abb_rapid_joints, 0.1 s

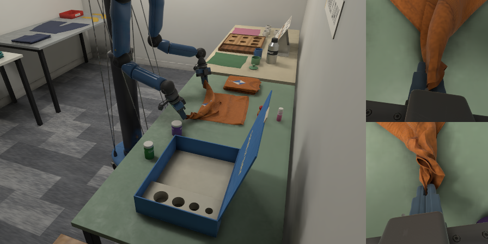R joints 12 -16 97 22 -68 -64, 379 -201 35, 29 29 -91, 72 -70 0, 4. L joints 16 -15 96 22 -71 -68, 383 220 34, 28 -29 -91, -72 -69 0, 7. Torso joints 801. Base. Camera 855 -1454 881, -30 78 -55, 94 35 -1
T_ROB_R: MoveAbsJ [11.9,-16.5,97.1,21.6,-68.5,-63.5], vmax, fine, tool0;
T_ROB_R: g_MoveTo 4.1;
T_ROB_L: MoveAbsJ [16.3,-14.9,95.7,22.5,-70.6,-68.3], vmax, fine, tool0;
T_ROB_L: g_MoveTo 7.2;
Set_torso [801.0];
Set_base [0.0,0.0,0.0];

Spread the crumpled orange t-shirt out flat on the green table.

T_ROB_R: g_MoveTo 16.1;
T_ROB_L: g_MoveTo 22.2;
